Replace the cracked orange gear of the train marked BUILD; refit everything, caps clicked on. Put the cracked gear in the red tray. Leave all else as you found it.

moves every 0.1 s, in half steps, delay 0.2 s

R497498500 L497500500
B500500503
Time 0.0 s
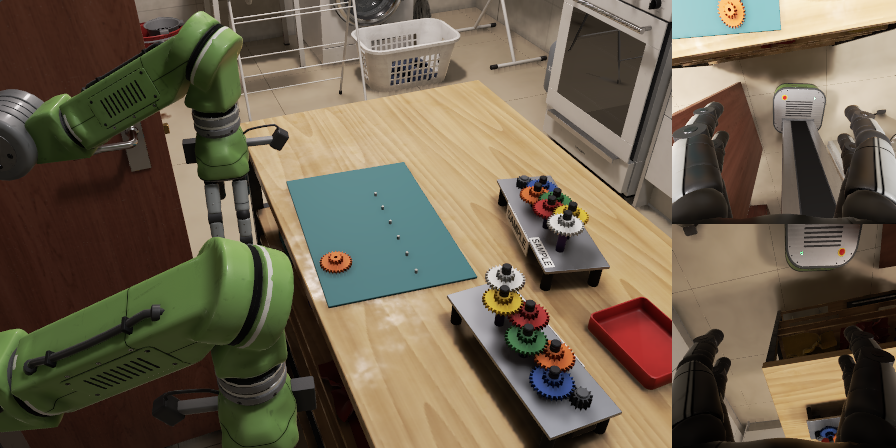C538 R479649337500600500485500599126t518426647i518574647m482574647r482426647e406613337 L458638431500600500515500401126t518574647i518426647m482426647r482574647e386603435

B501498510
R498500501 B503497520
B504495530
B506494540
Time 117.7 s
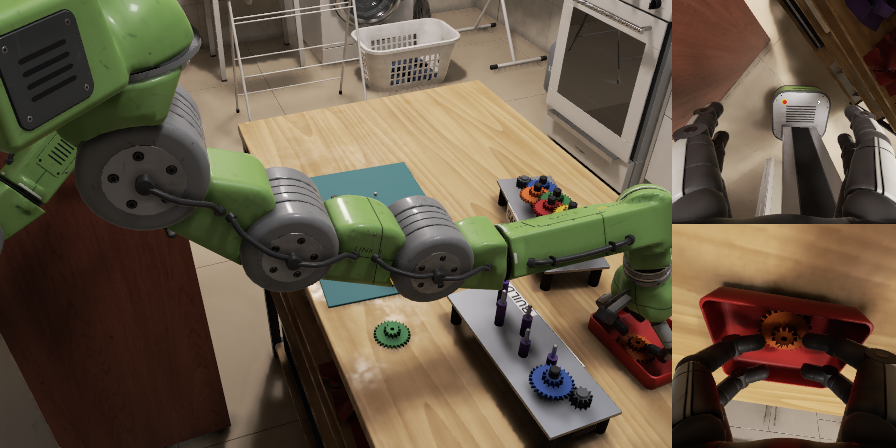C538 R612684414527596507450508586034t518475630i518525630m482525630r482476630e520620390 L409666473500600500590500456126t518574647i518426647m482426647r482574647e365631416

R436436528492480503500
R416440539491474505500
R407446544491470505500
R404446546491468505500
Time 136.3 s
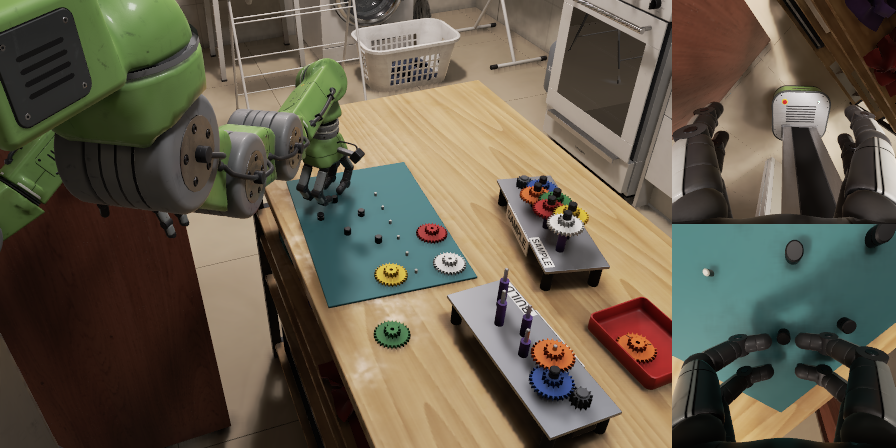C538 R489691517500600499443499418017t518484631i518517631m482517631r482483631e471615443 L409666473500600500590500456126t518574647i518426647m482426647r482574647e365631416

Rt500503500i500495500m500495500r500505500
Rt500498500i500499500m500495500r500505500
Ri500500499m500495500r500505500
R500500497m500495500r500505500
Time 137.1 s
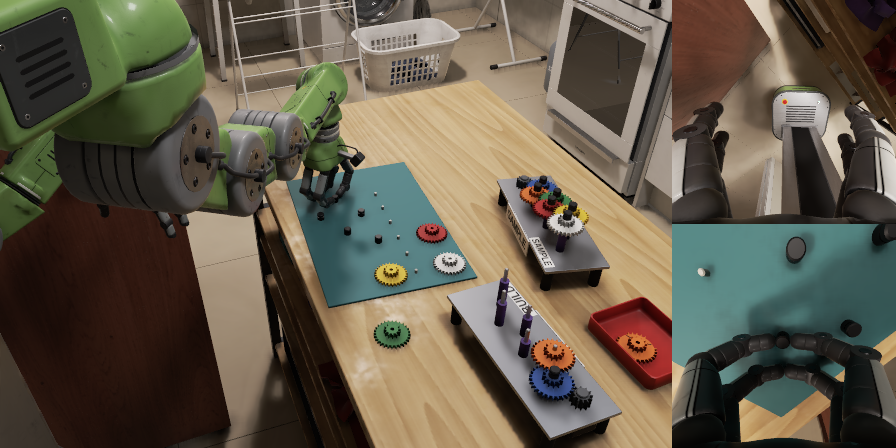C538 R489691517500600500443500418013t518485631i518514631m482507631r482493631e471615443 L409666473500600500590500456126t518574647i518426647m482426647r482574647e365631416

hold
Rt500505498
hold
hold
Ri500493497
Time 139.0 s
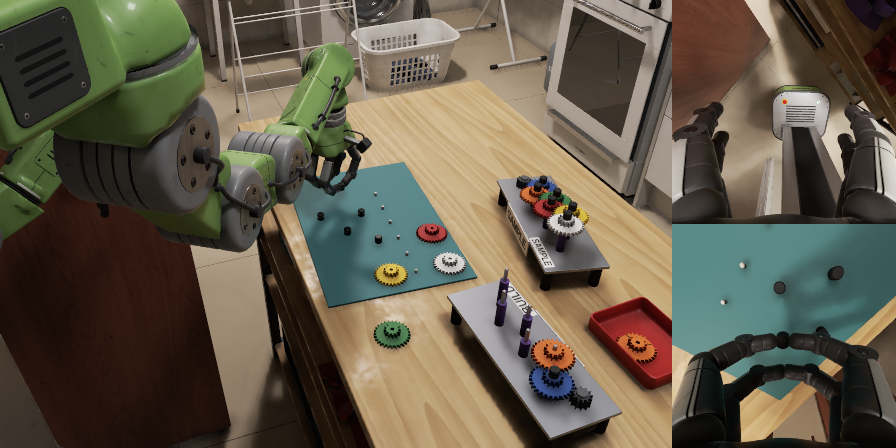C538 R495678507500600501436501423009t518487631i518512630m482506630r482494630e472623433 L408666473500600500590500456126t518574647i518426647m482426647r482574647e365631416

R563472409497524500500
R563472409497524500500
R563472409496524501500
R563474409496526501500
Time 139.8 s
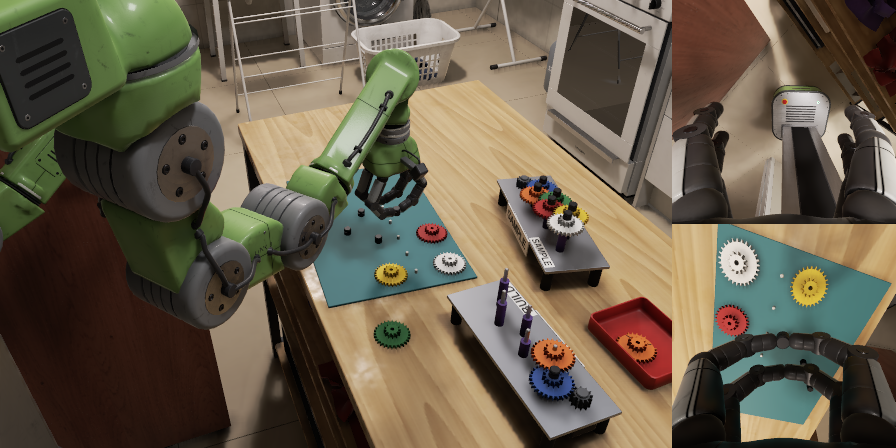C538 R521667470500600501413501450009t518487631i518512630m482506630r482494630e479627409 L409666473500600500590500456126t518574647i518426647m482426647r482574647e365631416

R562472407497526500500
R562474407497526500500
R563474409497524500500
R564474408498524501500
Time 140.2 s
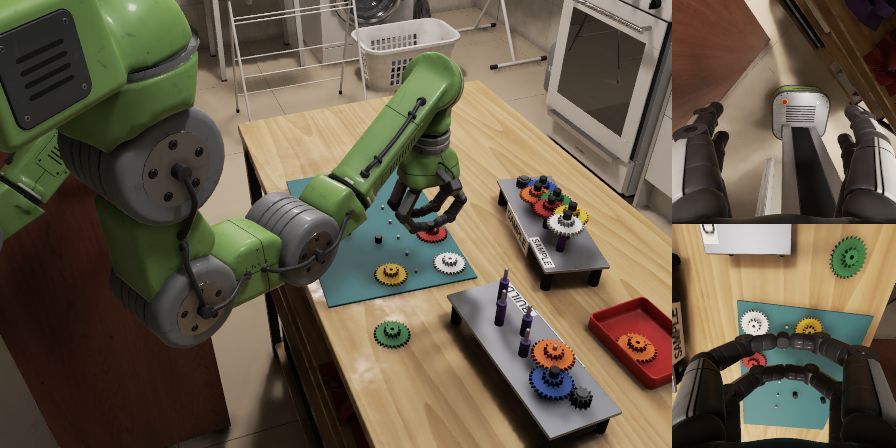C538 R534661452500600501406501467009t518487631i518512630m482506630r482494630e482624400 L409666473500600500590500456126t518574647i518426647m482426647r482574647e365631416

R563478406497524500500
R562484407497526500500
R562490407499526498500
R562494407499526498500
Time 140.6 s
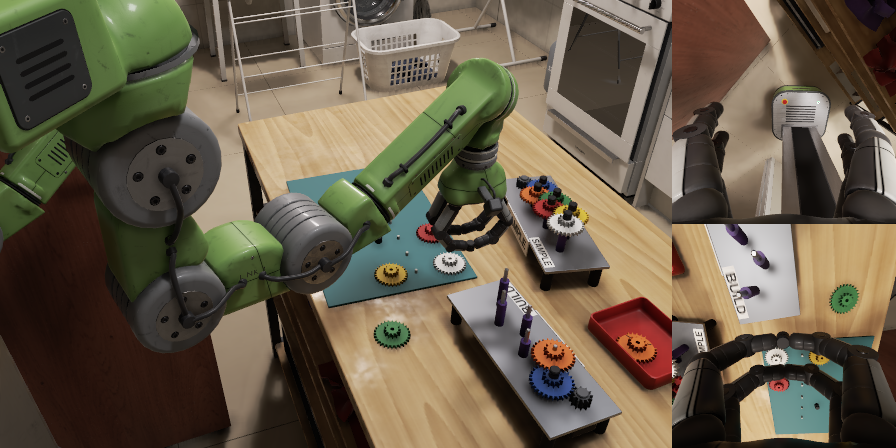C538 R548657433500600500401500484009t518487631i518512630m482506630r482494630e487621394 L409666473500600500590500456126t518574647i518426647m482426647r482574647e365631416

R562502407499524498500
R561510410500524500500
R558526415500524500500
R551536423499522498500
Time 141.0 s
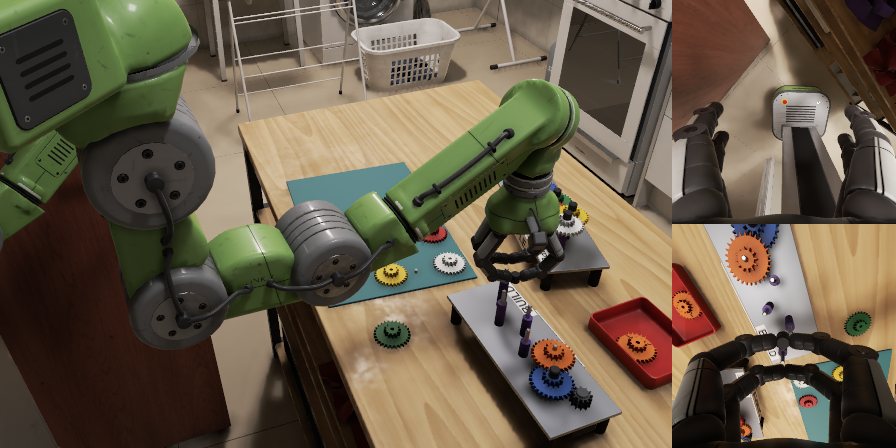C538 R561657414500600501400500502009t518487631i518512630m482506630r482494630e493621388 L409666473500600500590500456126t518574647i518426647m482426647r482574647e365631416

R538534442499516498500
R523524461499510498500
R509512480
hold
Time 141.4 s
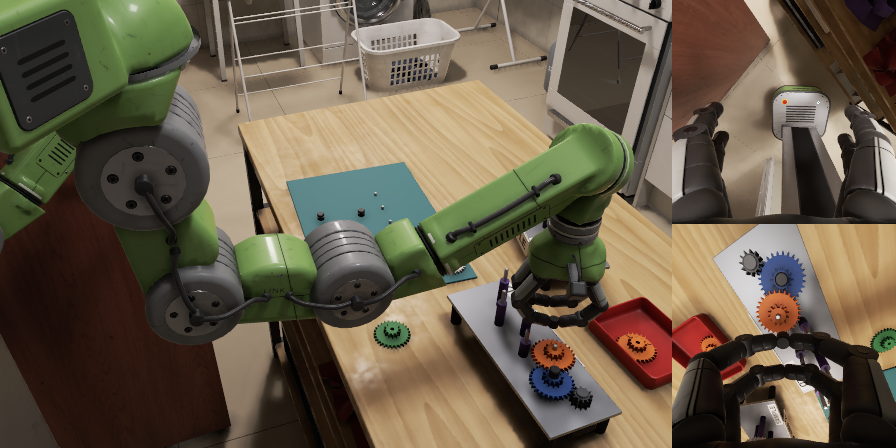C538 R570664401499600500401499514009t518487631i518512630m482506630r482494630e499625383 L409666473500600500590500456126t518574647i518426647m482426647r482574647e365631416

hold
hold
hold
hold
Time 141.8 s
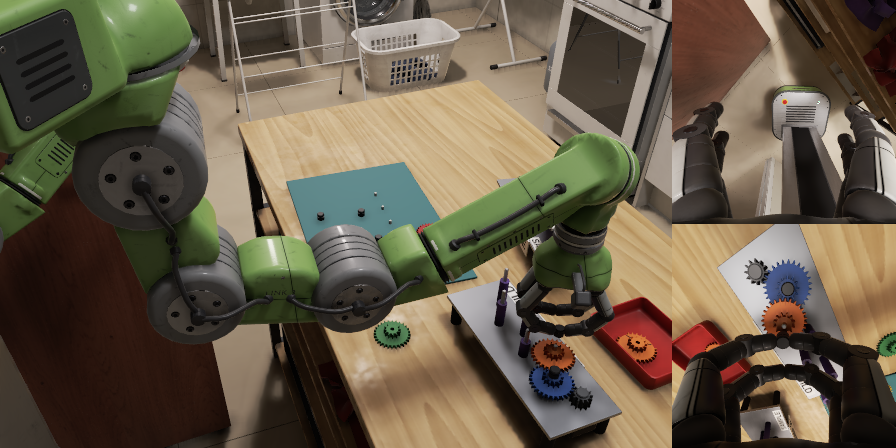C538 R570665400500600500401500514009t518487631i518512630m482506630r482494630e499625383 L409666473500600500590500456126t518574647i518426647m482426647r482574647e365631416

R496498501
R497498502
hold
R497498500
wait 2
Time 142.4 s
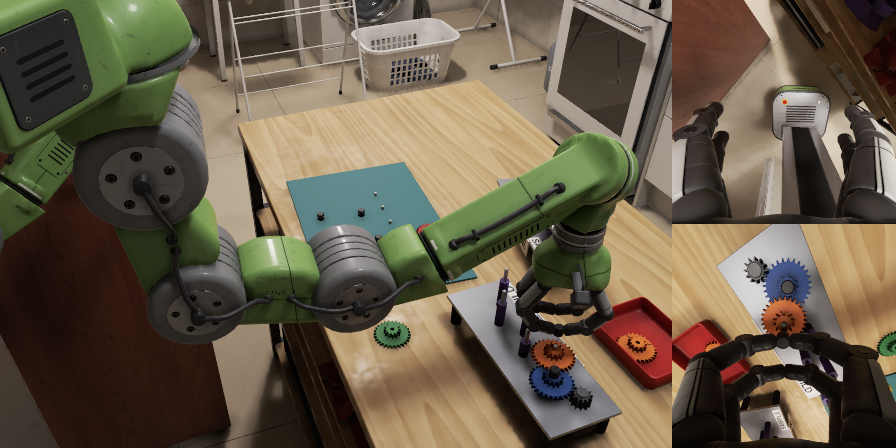C538 R570665401500600500401500514009t518487631i518512630m482506630r482494630e499625383 L409666473500600500590500456126t518574647i518426647m482426647r482574647e365631416

R496500498t500504499i500492496
R496504495
R495506494
R497506492e495500497
R497508492e495498497
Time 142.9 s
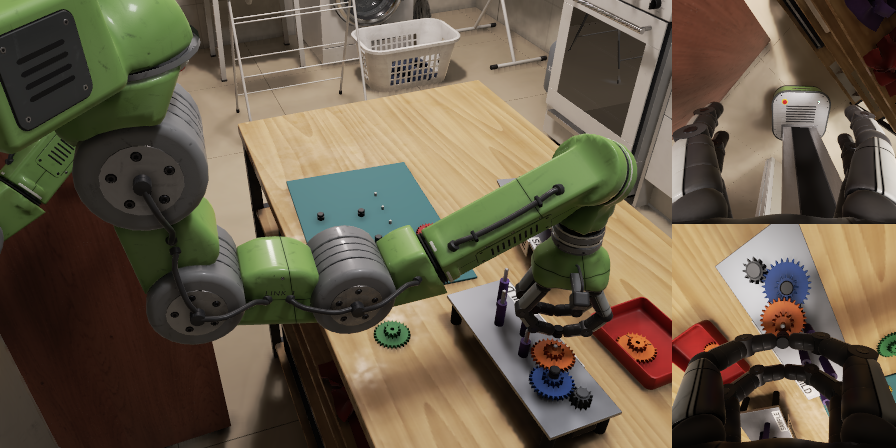C538 R570666400500600500401500514009t518486631i518512630m482506630r482494630e498626383 L409666473500600500590500456126t518574647i518426647m482426647r482574647e365631416

R495508494e495502497
R495510497e496508498
R496508498e497508500
R498508497e497506500
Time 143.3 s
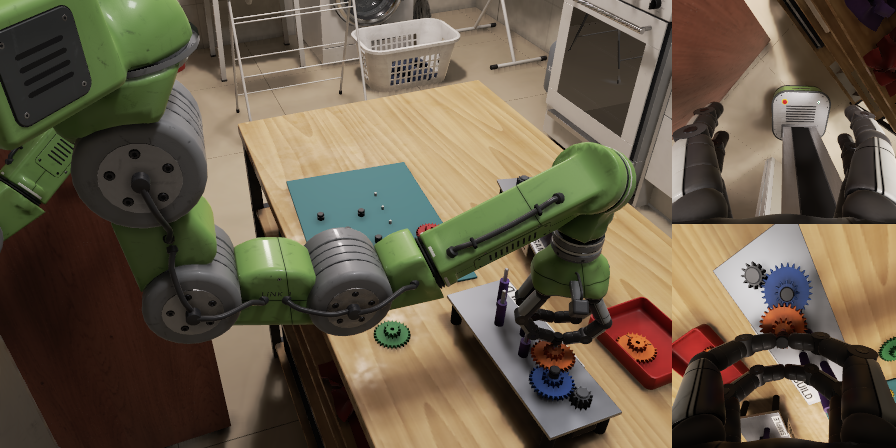C538 R570668399500600500401500514009t518486632i518512630m482506630r482494630e497626382 L409666473500600500590500456126t518574647i518426647m482426647r482574647e365631416

R499508498e499504498
R497508500
hold
hold
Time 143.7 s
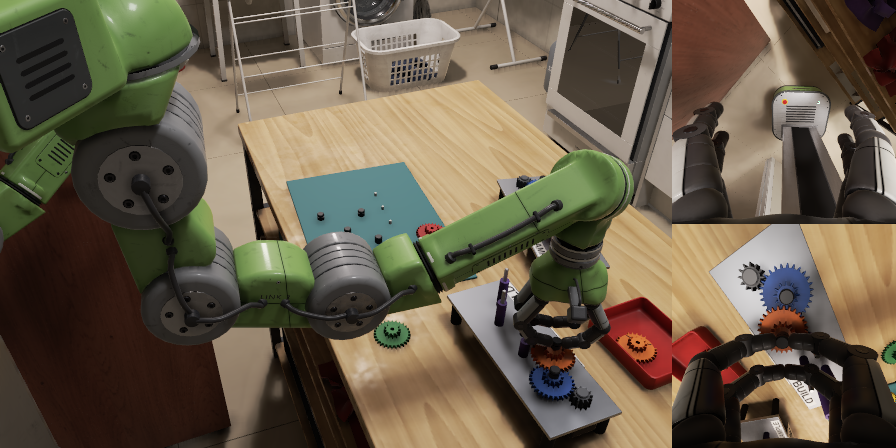C538 R570670399500600500401500514009t518486632i518511630m482506630r482494630e497627382 L409666473500600500590500456126t518574647i518426647m482426647r482574647e365631416

hold
R497504500t500508496i500490495m500491495r500508495
R497510500t500510493i500486492m500487492r500512492
R496514498t500510494r500513492
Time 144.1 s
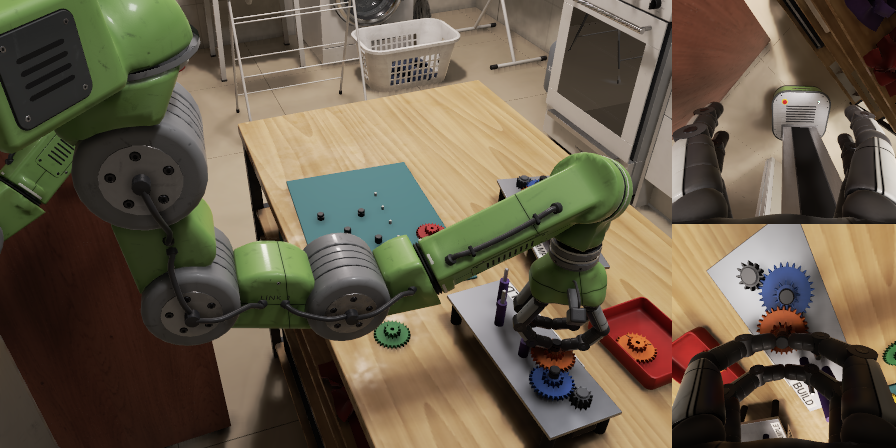C538 R570670399500600500401500514009t518486632i518511630m482506630r482494630e497628382 L409666473500600500590500456126t518574647i518426647m482426647r482574647e365631416

R496516498t500510495i500485492m500487492
hold
hold
R499502498
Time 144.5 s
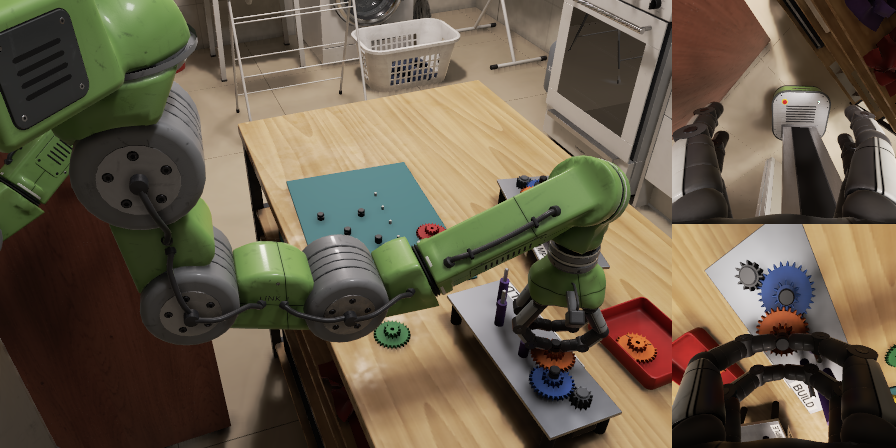C538 R570671399500600500401500514008t518487630i518511629m482506630r482494630e497628382 L409666473500600500590500456126t518574647i518426647m482426647r482574647e365631416

R499496498
R497490500
R496488498
hold
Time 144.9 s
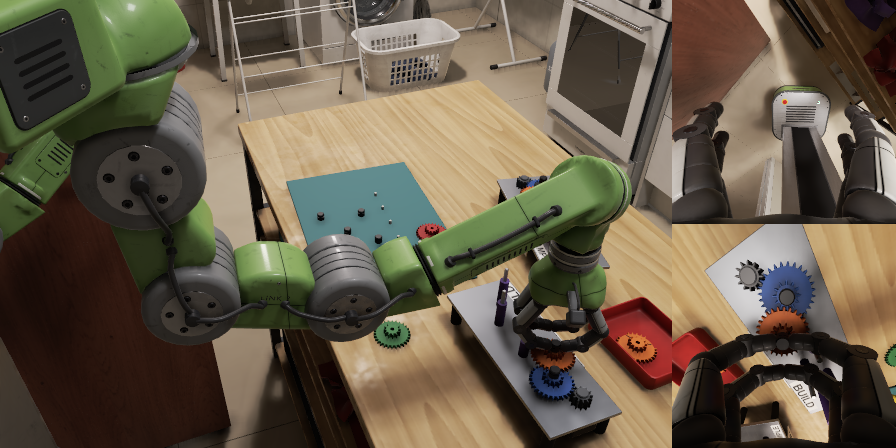C538 R570671399500600500401500514008t518487631i518511630m482506630r482494630e497628382 L409666473500600500590500456126t518574647i518426647m482426647r482574647e365631416

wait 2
Rt500506497i500492496m500493496r500507496
Rt500500499i500499500m500499500r500501500
R497494500t500499500i500501500m500501500r500499500
Rt500499499i500502499m500502500r500498500
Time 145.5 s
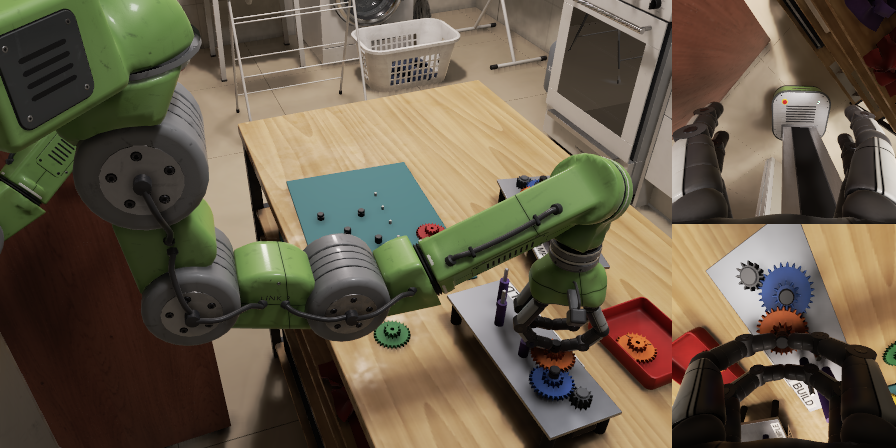C538 R570670399500600500401500514009t518486632i518511631m482506630r482494630e497628382 L409666473500600500590500456126t518574647i518426647m482426647r482574647e365631416

Rt500499499i500502499m500502499r500498499
Rt500498499i500502499m500503499r500497499
Rt500493500i500507500m500511500r500490500
Rt500495499i500505500r500490501
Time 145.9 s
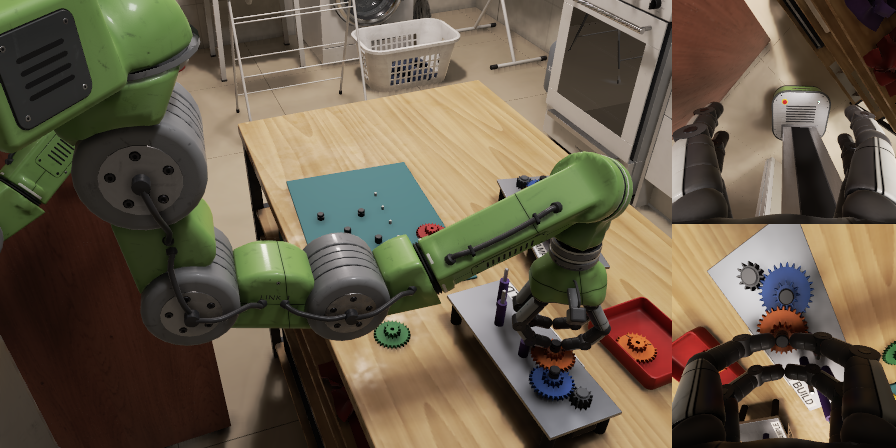C538 R570670399500600500401500514014t518484631i518514631m482508630r482491630e497627382 L409666473500600500590500456126t518574647i518426647m482426647r482574647e365631416

Rt500499499
hold
hold
hold
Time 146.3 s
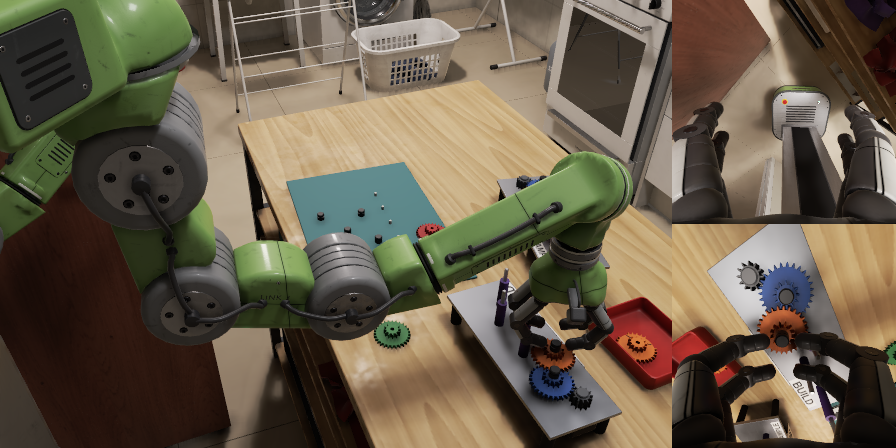C538 R570670399500600500401500514022t518481631i518519631m482518630r482482631e497627382 L409666473500600500590500456126t518574647i518426647m482426647r482574647e365631416

R497486500
R497466500
R488452504500496500500t500499500i500501500m500501500r500499500
R470448511500490500500
R451458521500480500500t500498500i500502500m500502500r500497500
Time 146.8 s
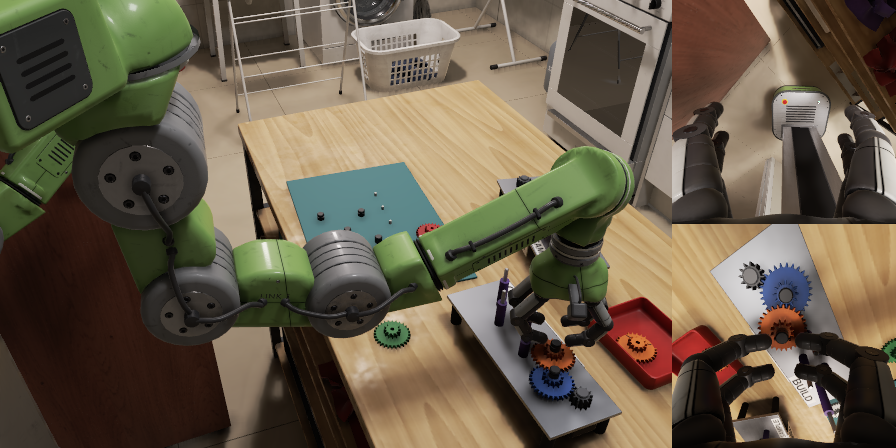C538 R570666399500600500401500514021t518481630i518519631m482518630r482482631e497624383 L409666473500600500590500456126t518574647i518426647m482426647r482574647e365631416

R434472530500468500500m500502500r500498500
R423488536498462501500t500497500i500503500m500503500r500497500
R417496538498460501500
R417502538500460503500t500497500i500503500m500503500r500497500
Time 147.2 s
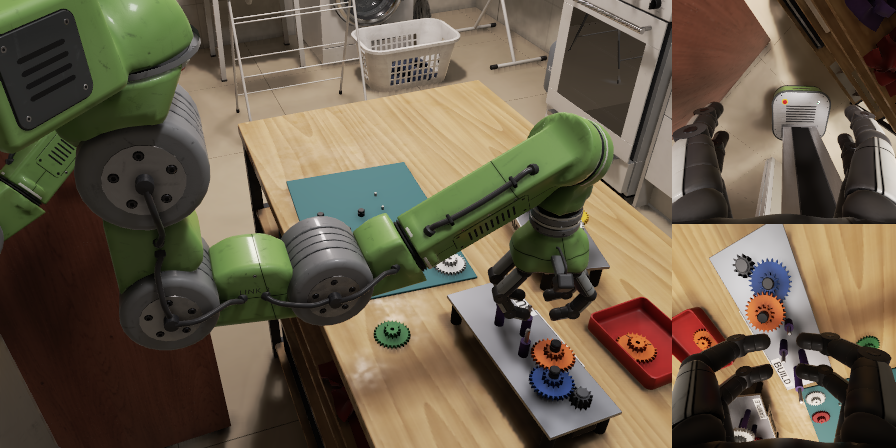C538 R559658404501600500400501497025t518479630i518520631m482520630r482479631e487621383 L409666473500600500590500456126t518574647i518426647m482426647r482574647e365631416

R416508539501460502500
R415518537501460502500t500498500i500503500m500503500r500497500
R415532537500460503500i500502500
R416548536500462503500
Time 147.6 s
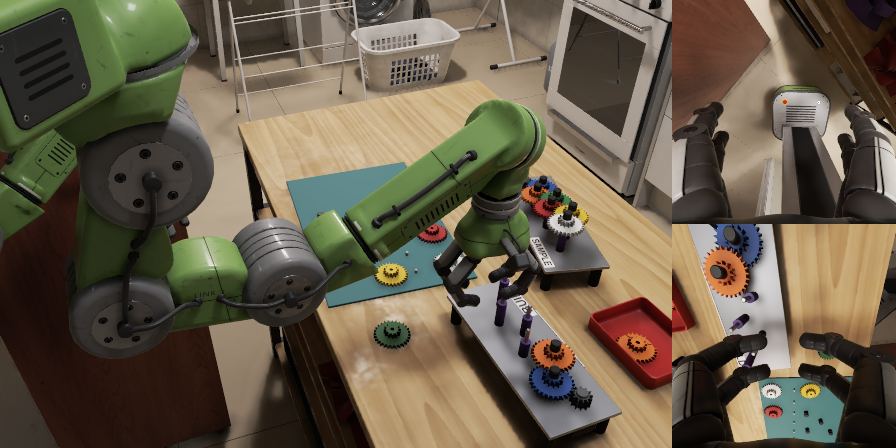C538 R542659412501600500405501469031t518476630i518523631m482523630r482477631e474623382 L409666473500600500590500456126t518574647i518426647m482426647r482574647e365631416

R416562536500462503500
R419570534501462502500
R424572533500464500500
R434564527500470500500e463530479
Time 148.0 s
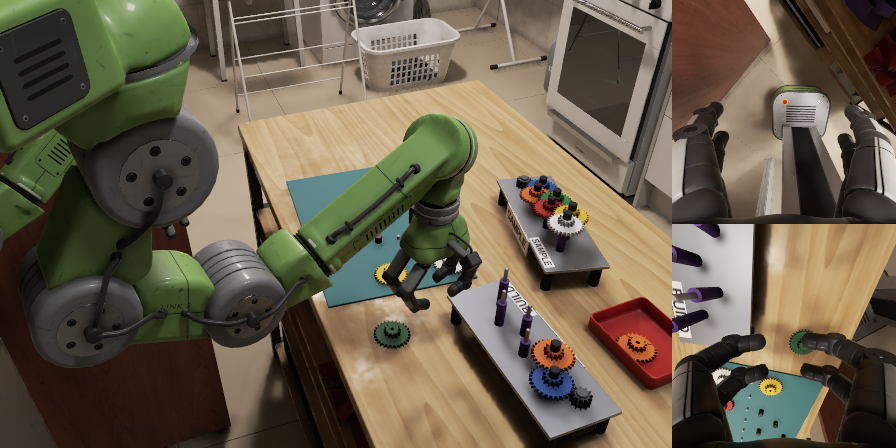C538 R525670420500600500417500444034t518475630i518525631m482525630r482475631e462631379 L409666473500600500590500456126t518574647i518426647m482426647r482574647e365631416

R451548519501478502500
R470528511501488502500
R487512503
hold
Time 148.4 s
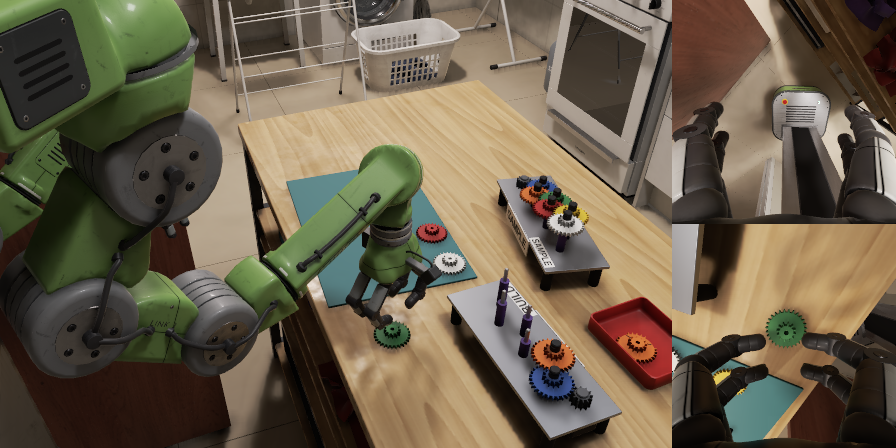C538 R513682425500600499430500429034t518475630i518525631m482525630r482475631e457636375 L409666473500600500590500456126t518574647i518426647m482426647r482574647e365631416

hold
hold
R499516498
R498534501
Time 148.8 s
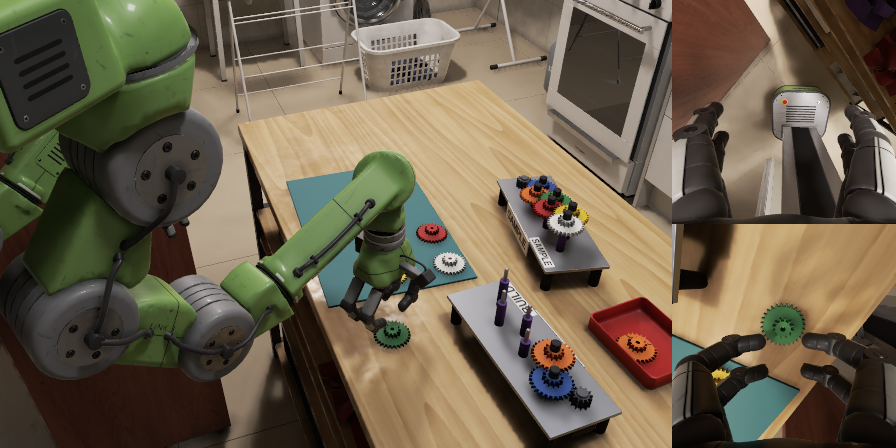C538 R512683425500600499430500428034t518475630i518525631m482525630r482475631e456636375 L409666473500600500590500456126t518574647i518426647m482426647r482574647e365631416

R500542500
R500538500502500499500t500504500i500497500m500497500r500503500
R499526498t500506500i500495500m500495500r500505500
R499512498i500495500r500505500
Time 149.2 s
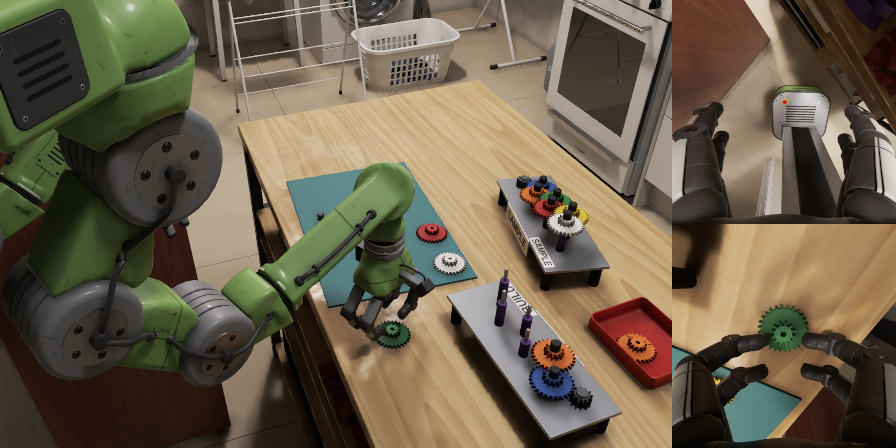C538 R513689426500600499430499429033t518475630i518525631m482525630r482475631e456639375 L409666473500600500590500456126t518574647i518426647m482426647r482574647e365631416

Ri500495500m500495500r500505500
Rt500497500i500495500m500495500r500505500
Ri500495500m500495500r500505500
Ri500501500m500495500r500505500
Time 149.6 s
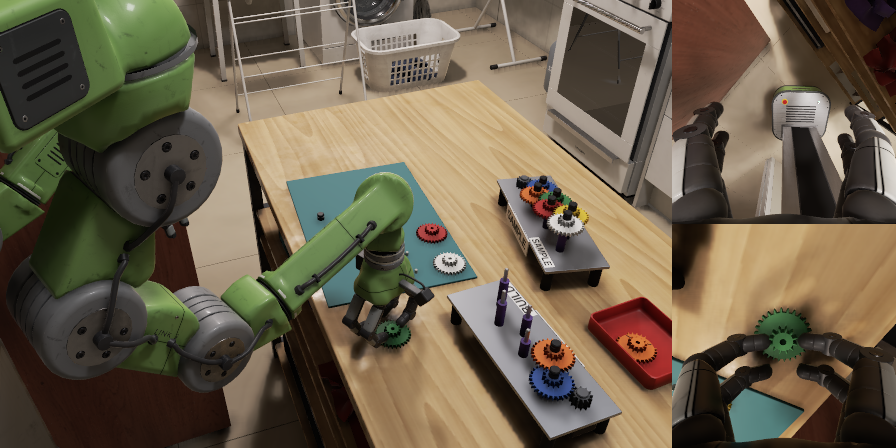C538 R513692426501600500430500429024t518480630i518520630m482520630r482480631e456640375 L409666473500600500590500456126t518574647i518426647m482426647r482574647e365631416

Rm500495500r500505500
R499502498m500495500r500505500
Rm500495500r500505500
Ri500501501m500495500r500505500
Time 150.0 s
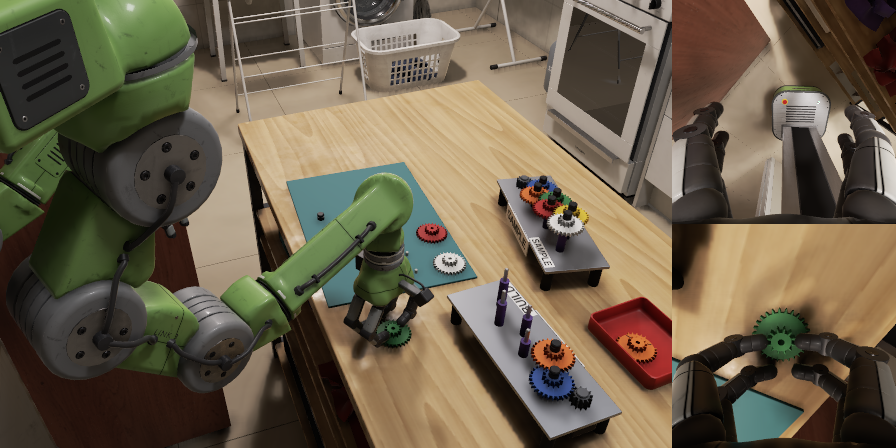C538 R513692426501600500430500429025t518478630i518519630m482514630r482486631e456640375 L409666473500600500590500456126t518574647i518426647m482426647r482574647e365631416

Rm500495500r500505500
Rm500495500r500505500
Rm500495500r500505500
Rt500505499i500497499m500497497r500504497
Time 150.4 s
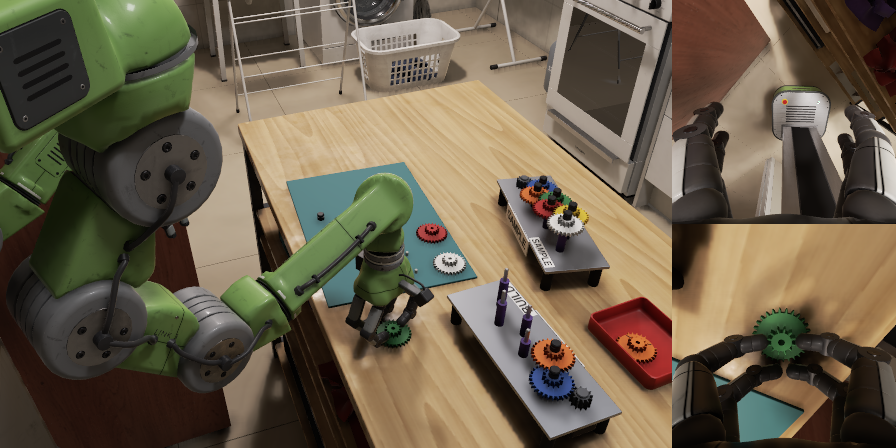C538 R513692426501600500430500429025t518478630i518519630m482508631r482492631e456640375 L409666473500600500590500456126t518574647i518426647m482426647r482574647e365631416

Rt500509498i500492497m500493494r500507494
Rt500511497i500488495m500490492r500511492
Rt500508497r500510493
Rt500509497i500487495m500489494r500511494
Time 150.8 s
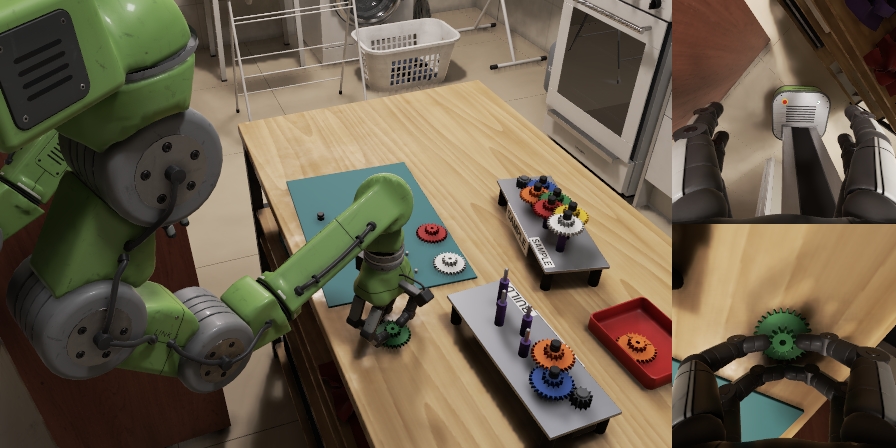C538 R513692426501600500430500429021t518481630i518518629m482506629r482495629e456640375 L409666473500600500590500456126t518574647i518426647m482426647r482574647e365631416

R498498497
R498482497
R499460498
R503442498
R509436495i500486493
R530430486
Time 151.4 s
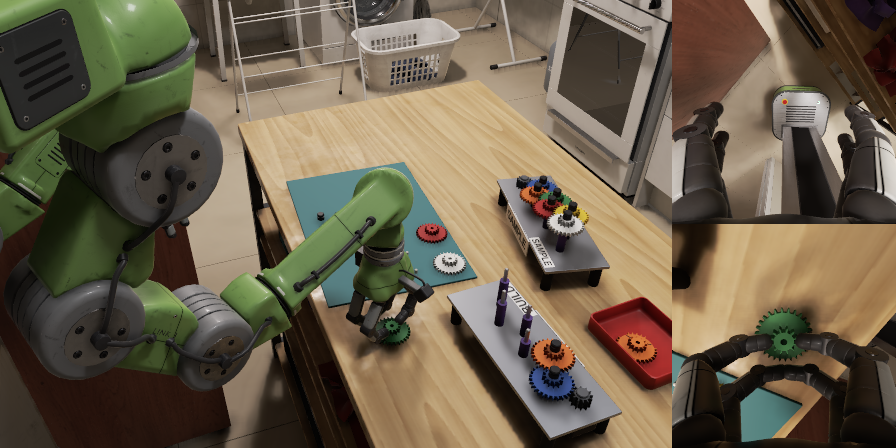C538 R513687426500600500430500428020t518482630i518519630m482506629r482495629e456637375 L409666473500600500590500456126t518574647i518426647m482426647r482574647e365631416

R550430476
R568426469500498500500
R575426466
R583430462498498501500e560460524
